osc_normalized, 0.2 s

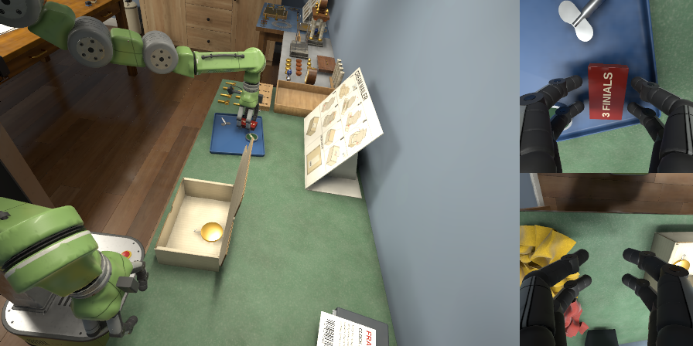R 472 -304 954, 7 14 -99, -2 99 14, 40, tips 19 -28 147, 18 28 147, -18 28 147, -18 -28 147. L 624 462 841, 0 0 -100, 22 98 0, 58, tips 18 37 146, 18 -37 146, -18 -37 146, -18 37 146. Base. Camera 661 -483 1495, 4 71 -70, 99 7 12

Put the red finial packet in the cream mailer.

[0.000, 0.000, 0.000, 0.000, 0.000, 0.000, 0.36, 0.000, 0.000, 0.000, 0.000, 0.000, 0.000, 0.000, 0.000, 0.000, 0.000, 0.000, 0.000, -0.001, -0.004, -0.024, 0.000, 0.000, 0.000, 0.09, 0.000, 0.000, 0.000, 0.000, 0.000, 0.000, 0.000, 0.000, 0.000, 0.000, 0.000, 0.000, 0.000, 0.000, 0.000]
